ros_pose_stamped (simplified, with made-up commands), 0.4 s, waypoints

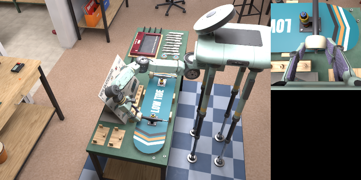R 528 431 117, -58 1 -82, 3 100 0, 52. Base. Camera 237 1330 1346, 21 -66 -72, -97 -24 -7
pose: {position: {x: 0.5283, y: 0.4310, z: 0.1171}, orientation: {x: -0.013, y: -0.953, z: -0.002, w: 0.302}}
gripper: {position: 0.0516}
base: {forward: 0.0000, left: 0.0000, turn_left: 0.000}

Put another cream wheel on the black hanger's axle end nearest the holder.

pose: {position: {x: 0.5288, y: 0.4306, z: 0.1171}, orientation: {x: -0.013, y: -0.953, z: -0.002, w: 0.303}}
gripper: {position: 0.0638}
